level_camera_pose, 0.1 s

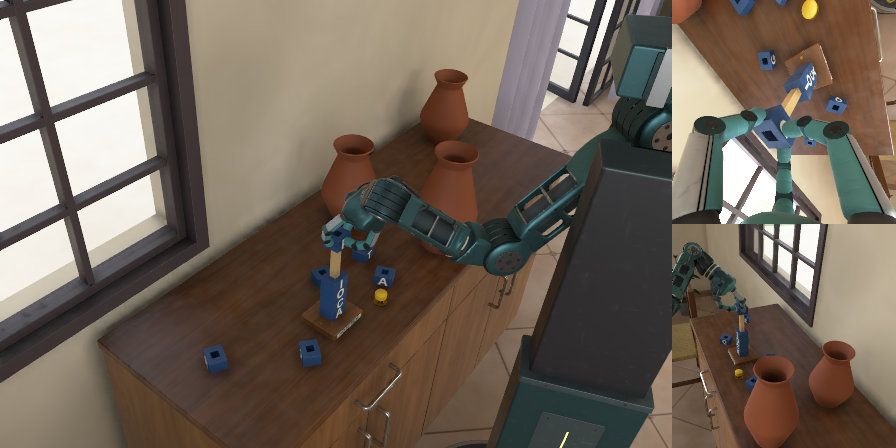R 59 844 1030, -32 91 25, -16 21 -96, 33, tips 0 -33 153, 6 3 144, -29 17 153. Base. Camera 1094, 3 61 79, 100 -5 0
R515711508468591525484521404033t500500500i500500500m500500500 B500500500

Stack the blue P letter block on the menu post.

R515716508468591525484521404018t500520493m524485489
